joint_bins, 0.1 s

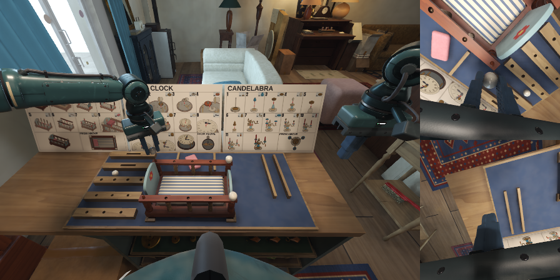R joints 113 71 -103 112 -80 95 -137, 400 -332 265, 0 0 -100, 2 100 0, 0. L joints 106 36 -116 90 103 -74 78, 508 191 174, 1 1 -100, -48 88 0, 22. Torso joints 484. Base. Head 0 41. Camera 113 0 560, 75 0 -66, 0 -100 0

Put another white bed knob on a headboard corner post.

128 128 128 128 128 128 128 0 126 129 128 130 127 131 127 0 128 128 128 128 128 128
